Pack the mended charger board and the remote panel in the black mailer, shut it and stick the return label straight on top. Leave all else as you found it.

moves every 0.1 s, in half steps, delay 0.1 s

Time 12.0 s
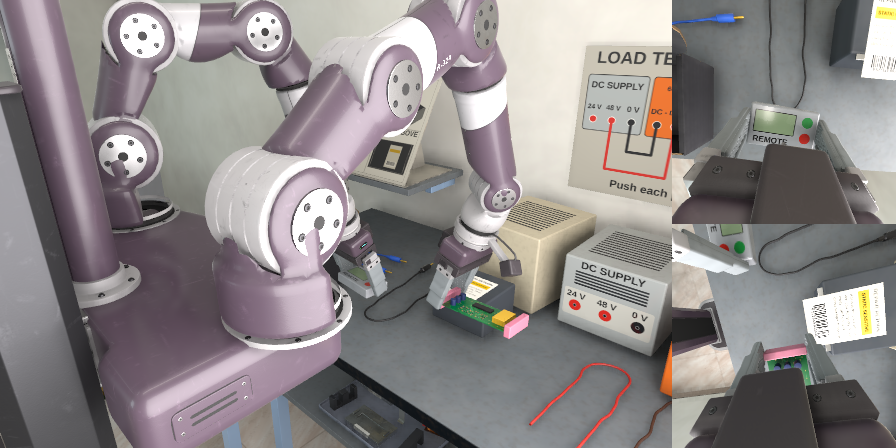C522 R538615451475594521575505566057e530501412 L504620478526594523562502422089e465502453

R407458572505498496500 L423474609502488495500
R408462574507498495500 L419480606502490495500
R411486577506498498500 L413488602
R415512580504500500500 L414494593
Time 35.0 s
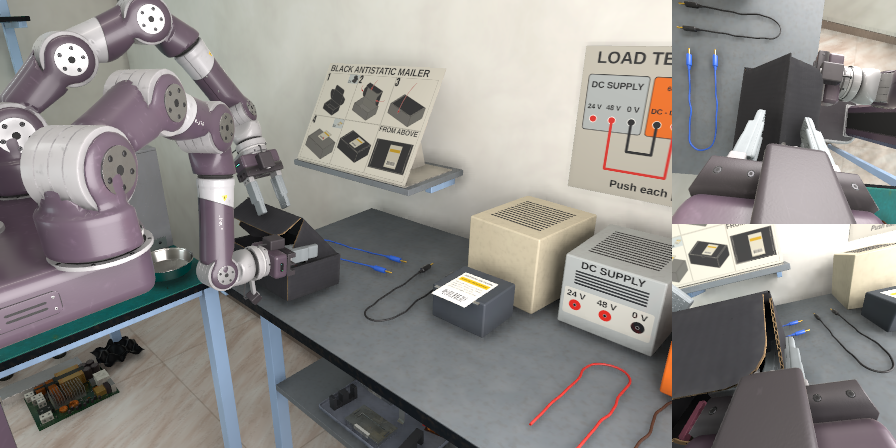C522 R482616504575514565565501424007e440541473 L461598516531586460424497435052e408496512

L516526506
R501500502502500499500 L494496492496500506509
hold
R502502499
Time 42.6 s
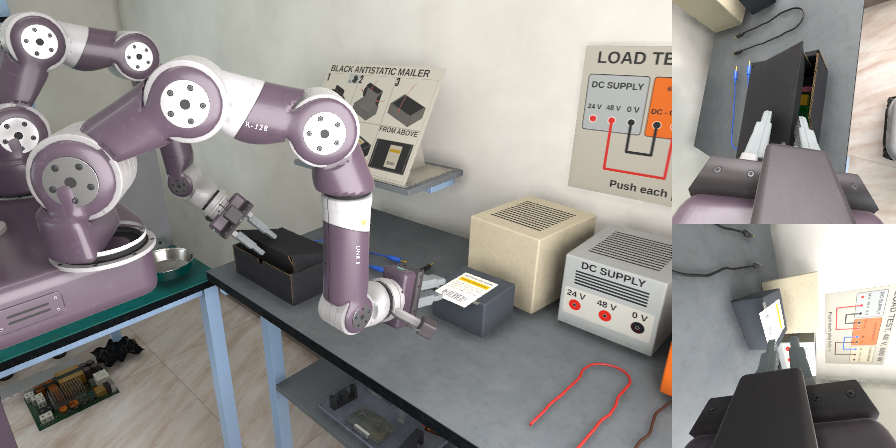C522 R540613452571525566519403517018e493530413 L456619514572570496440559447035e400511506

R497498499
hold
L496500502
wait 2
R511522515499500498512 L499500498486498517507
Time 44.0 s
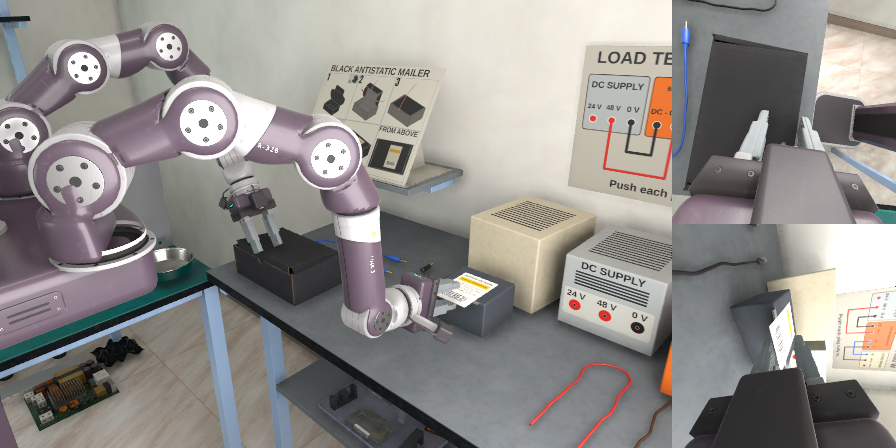C522 R549622461572526565519403518030e493540419 L456621513529586458426493433042e413510517

L496520500494500507500
L496512500497500503500
hold
hold
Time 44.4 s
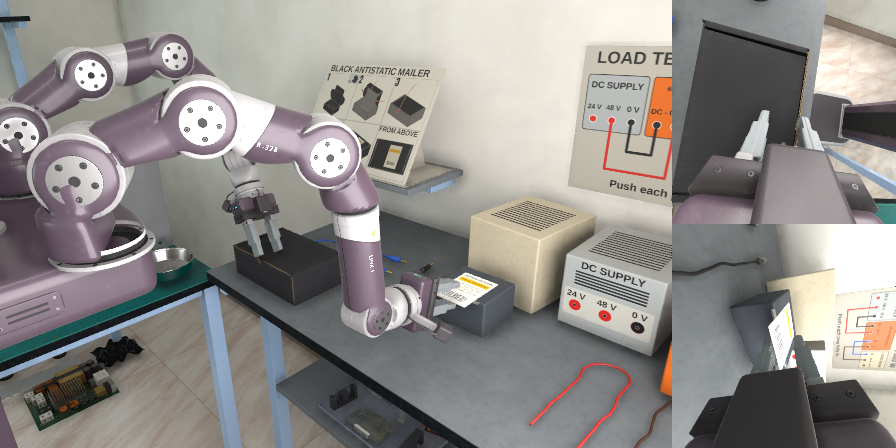C522 R549622461572526565519403518030e493540419 L455623513527586456426489434042e414513518

hold
L495508498
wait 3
R496498502
hold
hold
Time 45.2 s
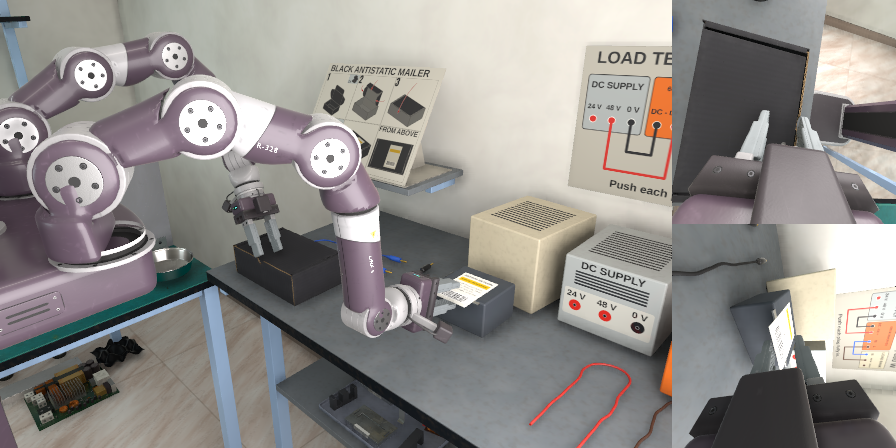C522 R549622461572526565519403518030e493540420 L455623513527586456426489434042e413513518

hold
R499498503500500500470 L498476501499500503460
L505446511501500502460
L531424537507500497462
R497492497 L552420560510500493500
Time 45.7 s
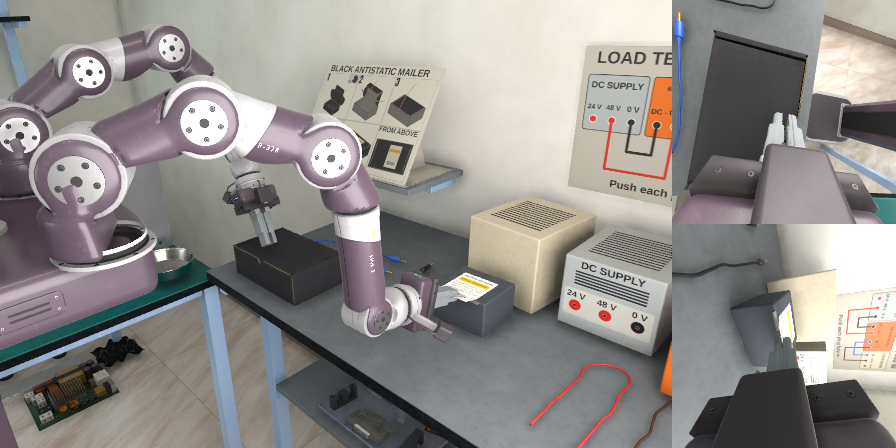C522 R549622461572526565519403518000e493540420 L458614517527586458426491433000e412507517

R497474497 L565420575514500492500
R496450500 L563428575514498492500
R493420503 L538456547
R483404512 L512482517503500497500
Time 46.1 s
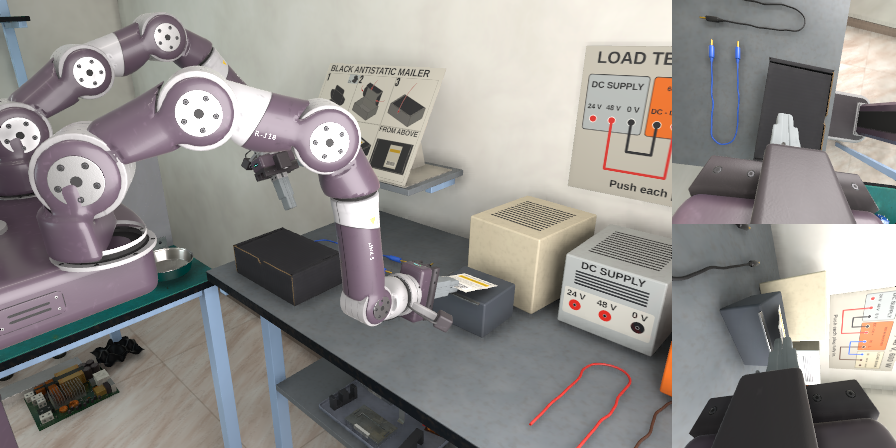C522 R549613461572526565519404518000e492531420 L470600531531588465426500433000e411504517

R449424533e482426534 Le501504502
R413460557
R395486569500498500500
R389496571
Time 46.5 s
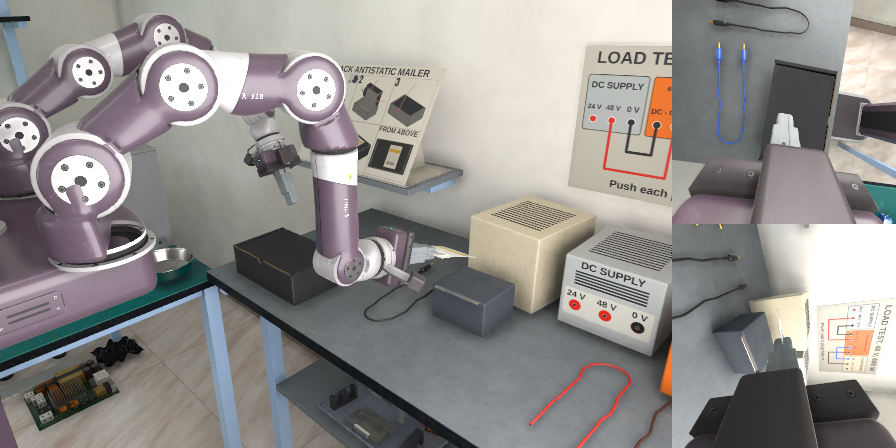C522 R533602471572527564520404518000e486519431 L470600531532588465426500433000e411504517

R387500572500498500500
R387502570499500503500
R387502570
R387502570
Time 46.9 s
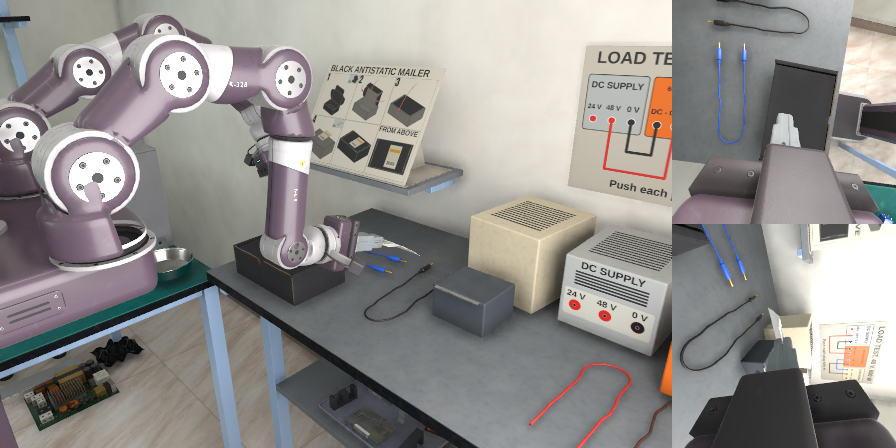C522 R510603485571528564521404519000e471518450 L470600531532588465426500433000e411504517

R388502570500498500500
R390500569
R390500569499500503500
R388500570
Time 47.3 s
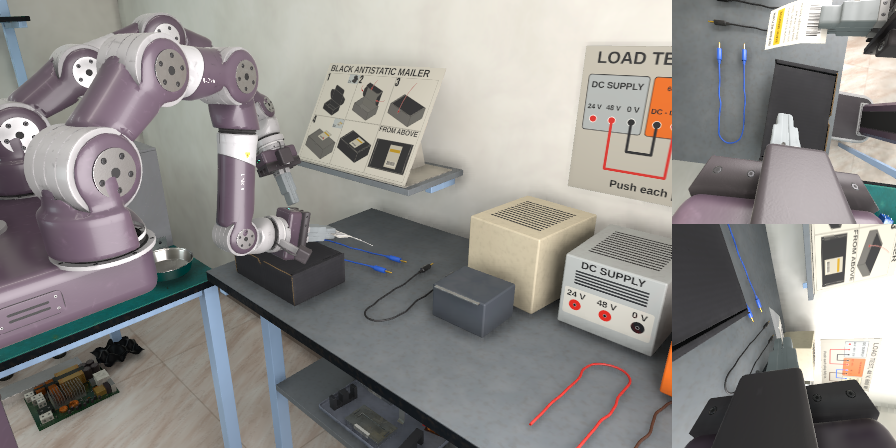C522 R486603500571529564521404520000e447518466 L470600531532588465426500433000e411504517

R388500568
R392504563498498501500
R415514551
R443520535
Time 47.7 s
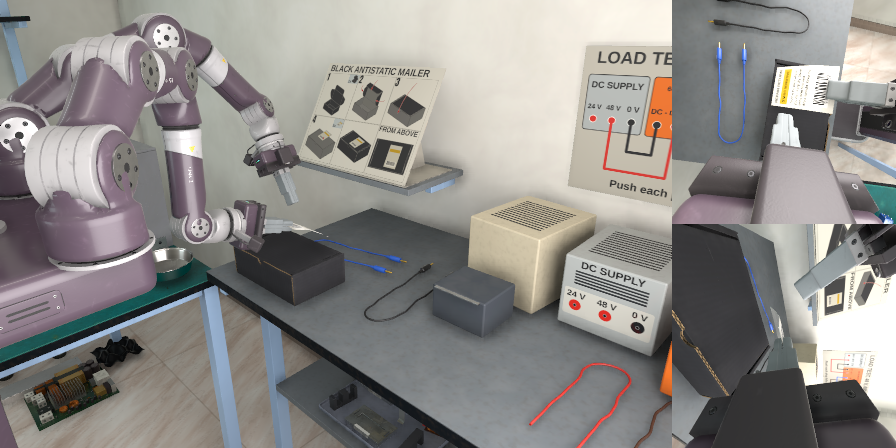C522 R465605513571530564522405521000e423519473 L470600531532588465426501433000e411504517

R472514516
hold
R500500496
R500498496501500502500
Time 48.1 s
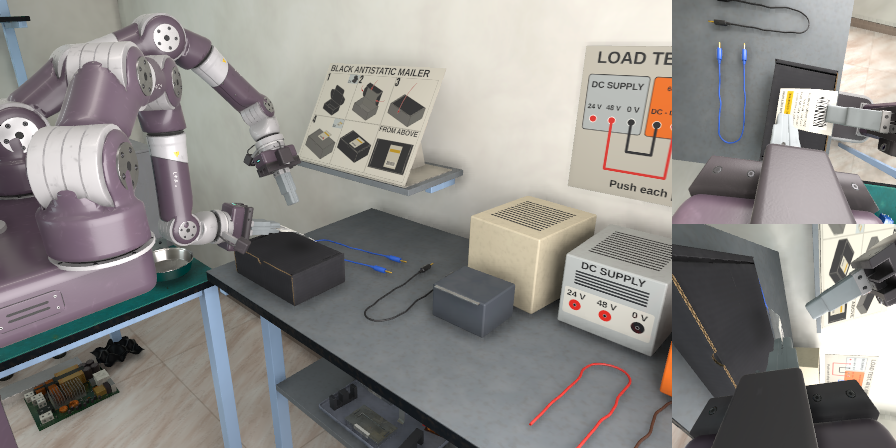C522 R461607515570530564522405521000e420521474 L470600531532588465426501433000e411504517

hold
hold
hold
R503500497
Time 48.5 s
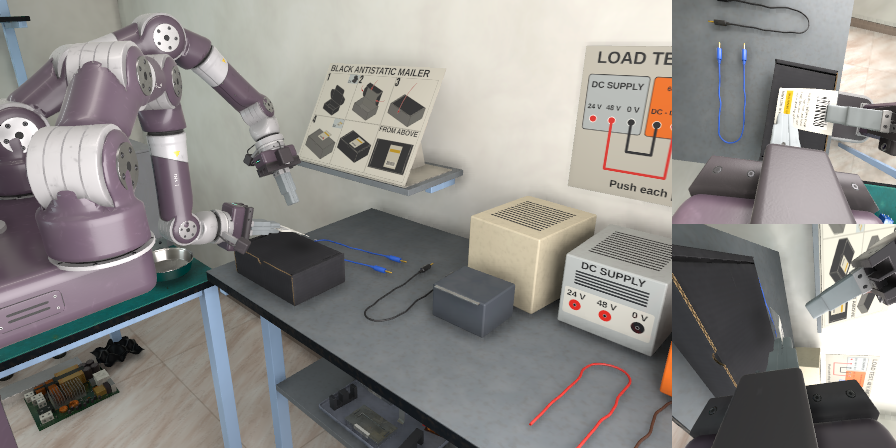C522 R461607515570531564522405521000e420521474 L470600531532588465426501433000e411504517

R502500495 L501498497
hold
hold
hold
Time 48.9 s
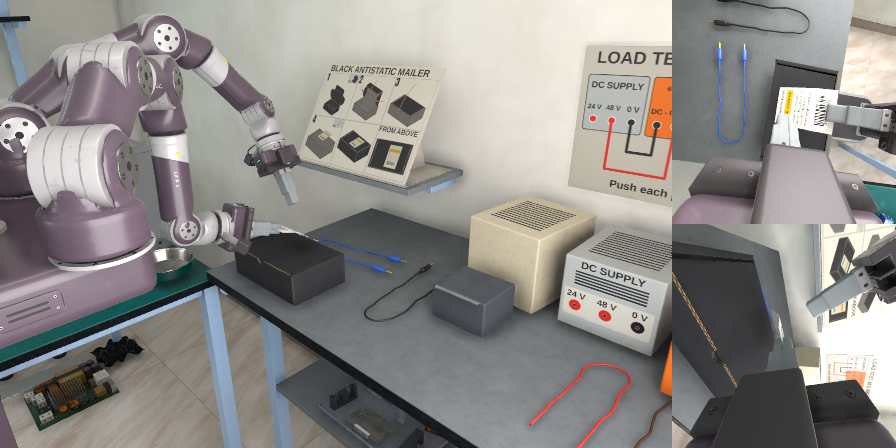C522 R462607515570531564522405521000e420521474 L470600531532588465426501433000e411504517

R504512494 L508524483
R509526490500502500500 L517552469
R503536488497502503500 L521564463
R494540487495500504500 L522560465500500500500
R488536488497500503500 L518554471
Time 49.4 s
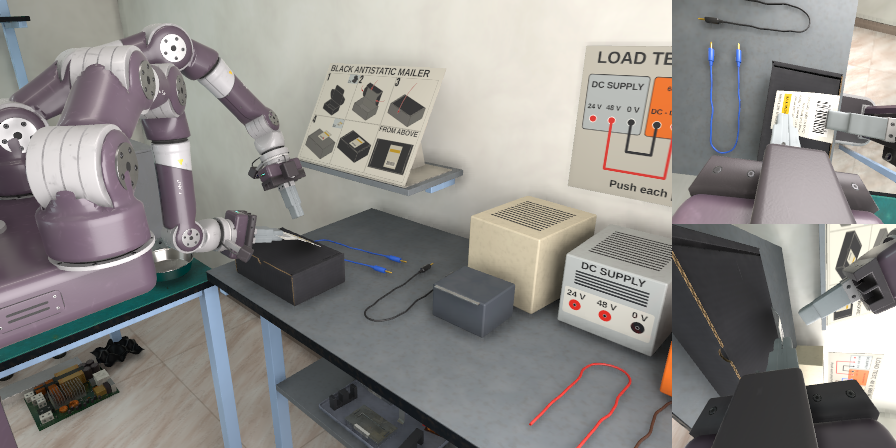C522 R462613513570532563524405522000e421527475 L474611526532588465426500433000e416512516

R489530489499500503500 L513546475
R492526492 L511538480
R496520495 L511532485
R498512494 L508524492
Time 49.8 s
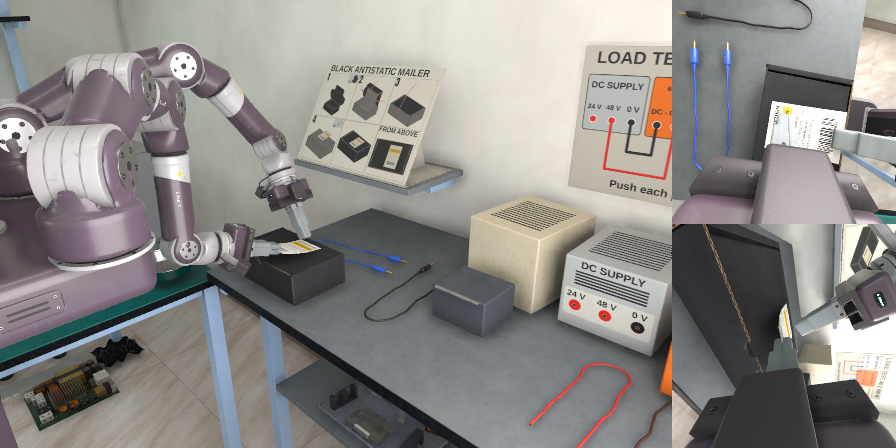C522 R461620512570534563525406523000e419532475 L477620521532588465426500433000e420520515

L502518495
L498510496
L498508496
hold
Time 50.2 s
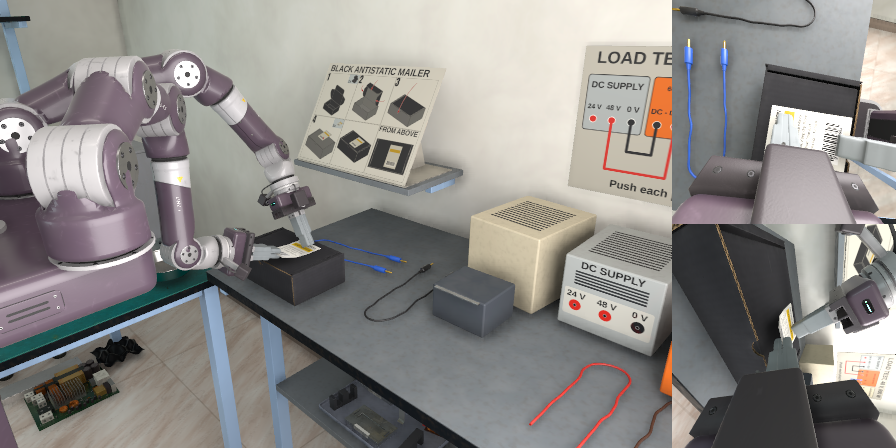C522 R461621511570534563525406523000e419533475 L478623521532588465426500433000e420521515

hold
R499498498
hold
L498508496
hold
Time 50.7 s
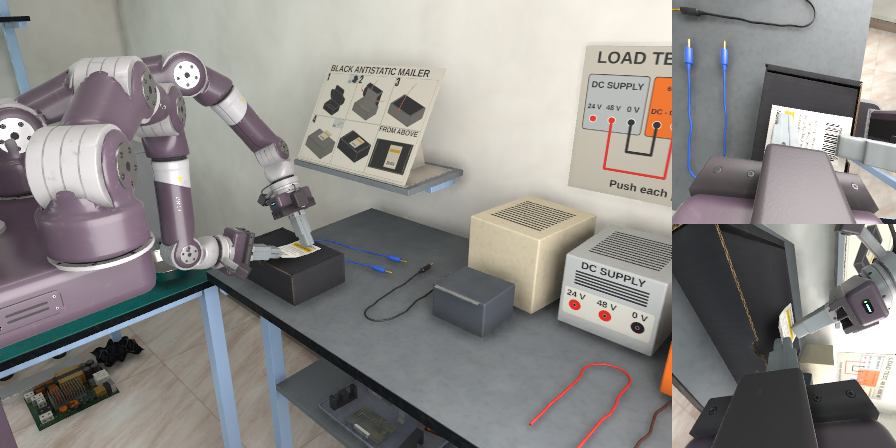C522 R461621511570534563525406523000e419533475 L478623521532588465426500433000e420521515

R499498498500500500513
hold
hold
L498508496
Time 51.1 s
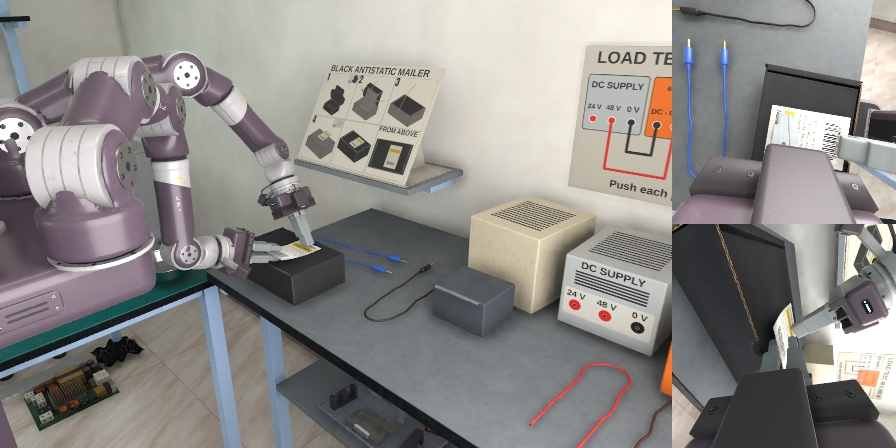C522 R460621511570534563525406523013e419533475 L478623521532588465426500433000e420522515

R498498494498500501500
R488492488495500504500 L497506497
R479486481491500510500
R477484482488500514500 L497506499
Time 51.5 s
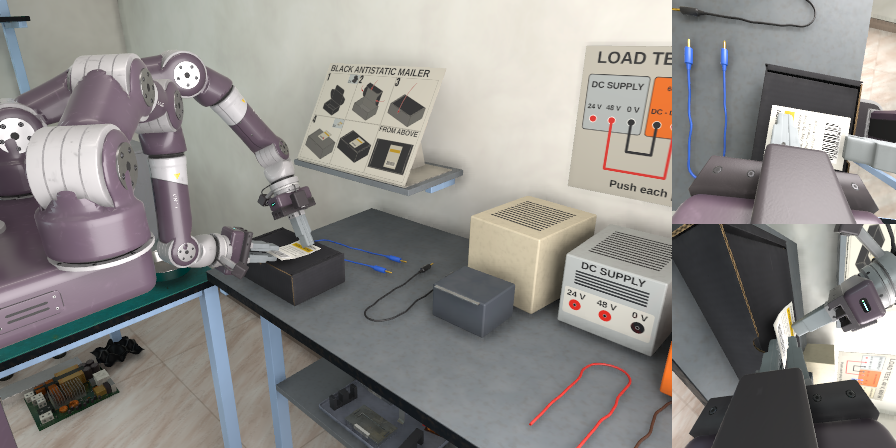C522 R458619509569539562528408526013e418529475 L478623521532588465426500433000e420521515

R493482473488500514500
R526472454488500514500
R561464435489500511500 L497502499
R584464427491500510500 L497490497
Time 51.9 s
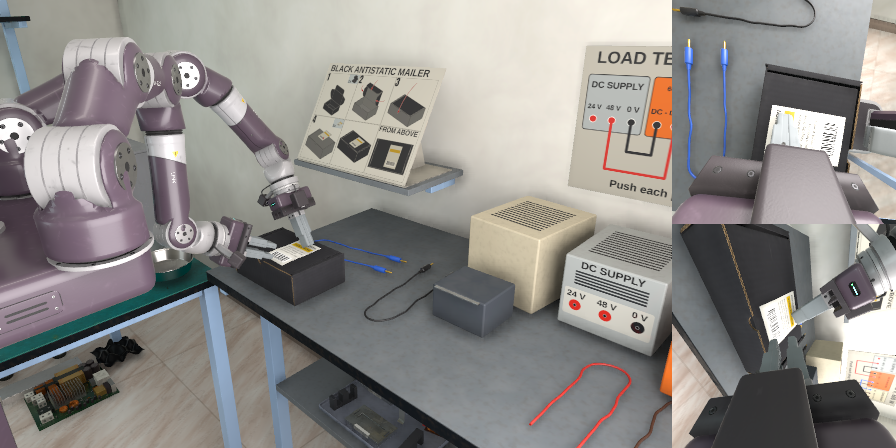C522 R463614500564550558537413534013e425517471 L478623521532588465426500433000e420522515

R597466426492500508500 L487484490
R606468427495500504500 L464490467
R610470427497500503500 L452502455
R612472426497500503500 L468514470
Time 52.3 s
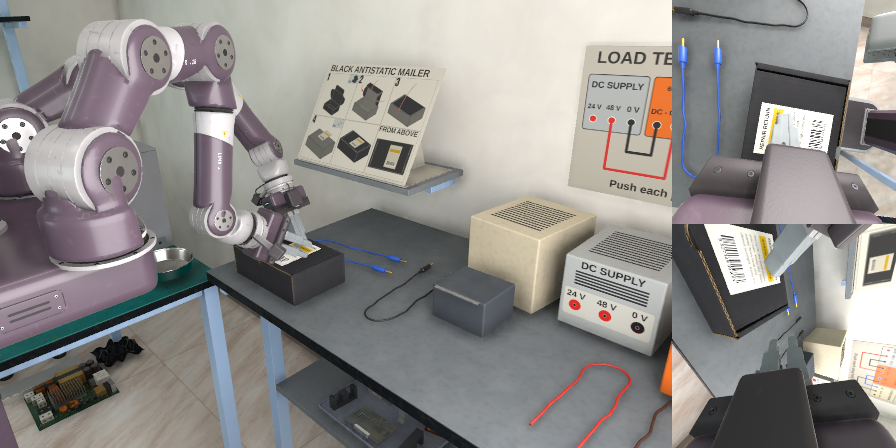C522 R485607485561556556541417538013e452507459 L472622516532588465426501433000e419515513

R595476438 L489516489
R553486466498502501500
R515496489 L497502499
L497490499
